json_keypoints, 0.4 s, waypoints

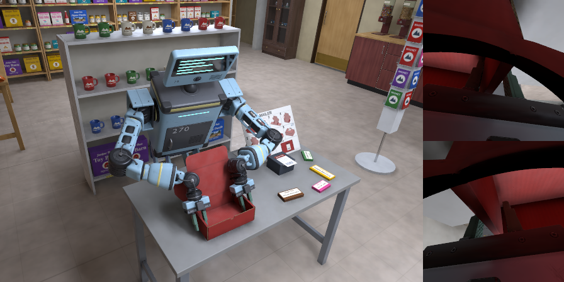R 592 -138 43, 52 3 -85, -7 100 -1, 34. L 558 116 41, 40 13 -91, -13 99 9, 35. Base. Camera 1467 -546 1014, -78 39 -49, 43 90 4
{"right": {"points": [528.6, -141.4, 144.6, 593.5, -165.3, 42.8, 589.7, -111.0, 42.2]}, "left": {"points": [509.2, 100.0, 149.7, 553.9, 143.0, 43.5, 561.2, 89.2, 38.7]}, "base": [0.0, 0.0, 0.000]}

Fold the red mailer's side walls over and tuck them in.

{"right": {"points": [528.9, -147.5, 148.2, 593.9, -170.8, 46.3, 589.8, -116.6, 45.9]}, "left": {"points": [508.0, 100.4, 146.9, 553.5, 143.3, 41.1, 560.6, 90.3, 36.3]}}
